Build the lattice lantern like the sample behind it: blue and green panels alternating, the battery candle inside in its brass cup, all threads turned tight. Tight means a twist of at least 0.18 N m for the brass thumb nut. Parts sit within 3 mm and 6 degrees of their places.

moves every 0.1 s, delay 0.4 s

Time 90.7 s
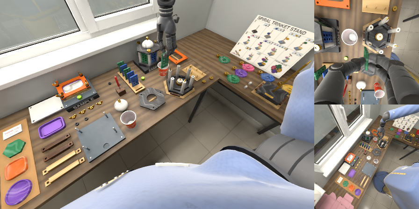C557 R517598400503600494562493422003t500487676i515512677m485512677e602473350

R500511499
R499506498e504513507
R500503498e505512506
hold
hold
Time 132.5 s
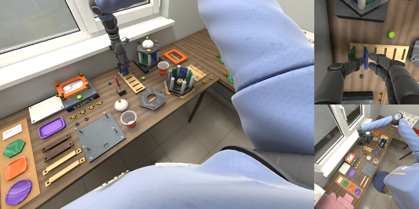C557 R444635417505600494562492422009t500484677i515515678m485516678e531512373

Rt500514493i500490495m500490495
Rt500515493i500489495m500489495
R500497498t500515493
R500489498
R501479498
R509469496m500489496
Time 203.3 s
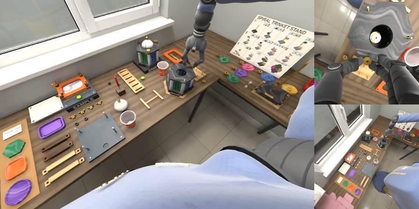C557 R556623403499600500414500551013t500480676i515516677m485517678e643513346

R497498498500547500500
R497498498500537500500
R497498499500518500500
hold
hold
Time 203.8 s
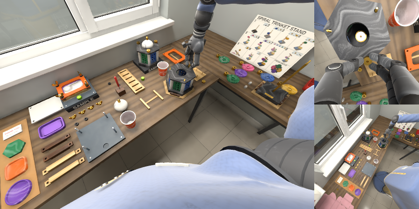C557 R555623403499600499477500597013t500481676i515516677m485517678e644516346

R499498499500500500500
hold
hold
hold
R498498499500496500500t500508497i500496499m500493497e499497500
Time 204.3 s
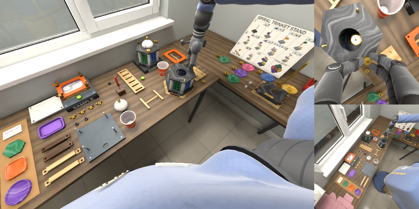C557 R555623403499600499511501599013t500481676i515516677m485518678e644517347

R497498499500491500500t500503499i500498500m500497499e498491499
R498498499500480501500t500499500i500501500m500501500e497487498
R498498499500468501500t500498500i500502500m500502500
R499498499501461500500t500497500i500503500m500503500
R500499499501457500500t500496500i500505500m500504500e499496499
R500499499500454501500i500503500m500504500
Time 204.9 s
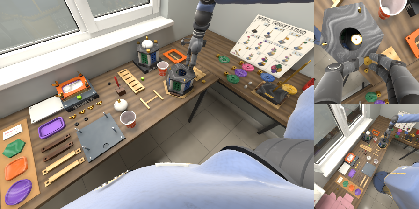C557 R555623403499600499508501600013t500481676i515516677m485517678e644515346

R500498500500453501500i500502500e499495499
R501499500500452500500m500501500
R499498500501452500500i500501500m500501500e497495500
R499499499501452500500i500502501
R499498499500453500500t500499500e498495500
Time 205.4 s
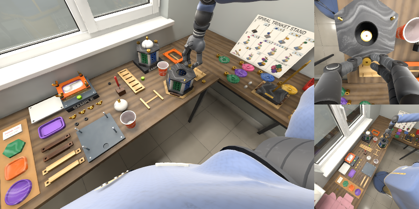C557 R555623403499600499437500578023t500476677i515521677m485522678e643511346

R500498500500453500500
R499498500500452500500i500501500e497494500
R499498499500452500500
R499498499501452501500i500501500e498494499
R499499500501452501500
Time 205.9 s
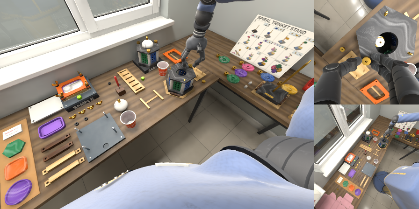C557 R555623404499600500400499508025t500475677i515522678m485524679e642507345

R499498500500453500500e500501501
R498498499500455500500
R498499499501455500500
R498499499501454500500e497495500
R499498499500453500500
